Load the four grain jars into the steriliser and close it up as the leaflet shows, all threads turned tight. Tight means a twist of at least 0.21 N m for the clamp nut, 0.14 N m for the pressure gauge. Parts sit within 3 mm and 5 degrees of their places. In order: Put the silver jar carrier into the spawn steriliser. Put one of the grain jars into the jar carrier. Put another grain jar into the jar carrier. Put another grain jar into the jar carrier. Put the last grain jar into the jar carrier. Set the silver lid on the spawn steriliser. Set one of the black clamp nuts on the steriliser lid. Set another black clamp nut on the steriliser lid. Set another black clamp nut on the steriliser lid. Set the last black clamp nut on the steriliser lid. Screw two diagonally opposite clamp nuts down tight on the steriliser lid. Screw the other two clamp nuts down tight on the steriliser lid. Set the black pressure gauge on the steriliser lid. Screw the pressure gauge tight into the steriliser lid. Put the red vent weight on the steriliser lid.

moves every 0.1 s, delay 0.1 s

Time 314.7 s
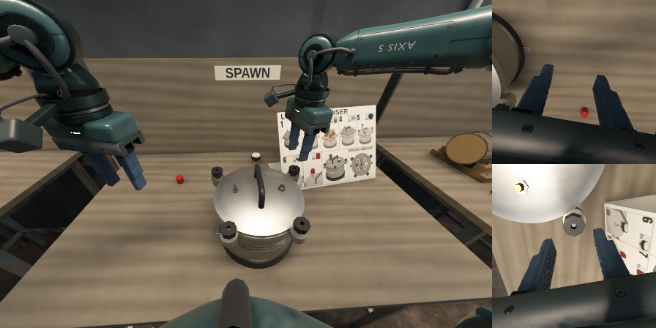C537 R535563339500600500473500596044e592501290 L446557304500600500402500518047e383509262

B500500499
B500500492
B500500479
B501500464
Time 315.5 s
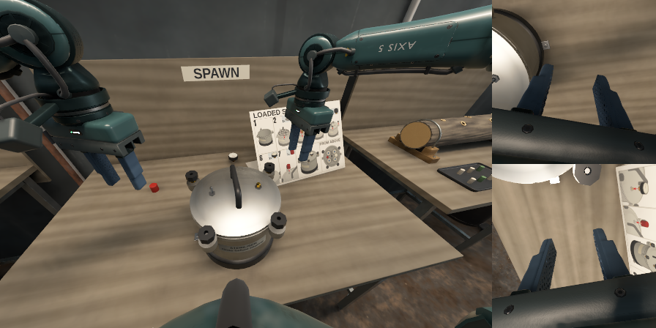C537 R536563339500600500473500596044e590501292 L446556304500600500402500518047e383509259

B501500425
B501500427
B501500433
B501500441
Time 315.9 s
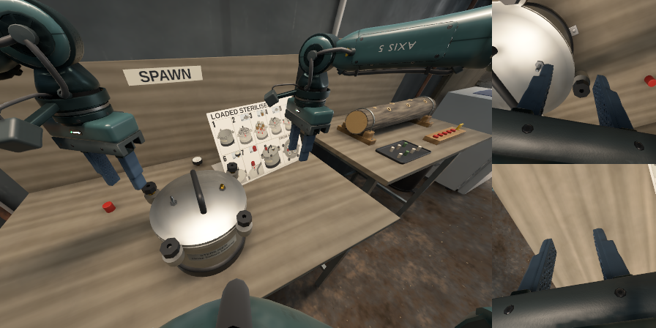C537 R536563339500600500473500596044e590501292 L446556304500600500402500518047e383509259

B500500452
B500500466
B500500481
hold
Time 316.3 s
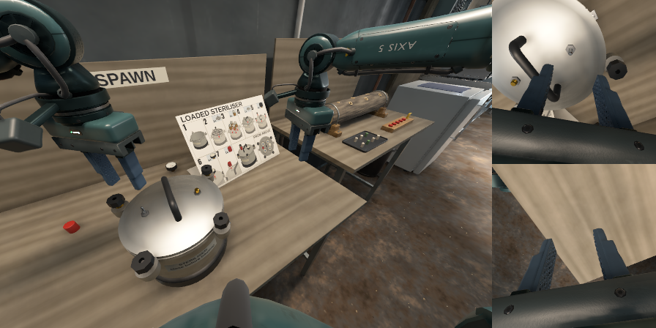C537 R535563339500600500473500596044e591501290 L446556304500600500402500518047e383509262

hold
hold
hold
hold
R495500496500487500500 L495503501500487500500
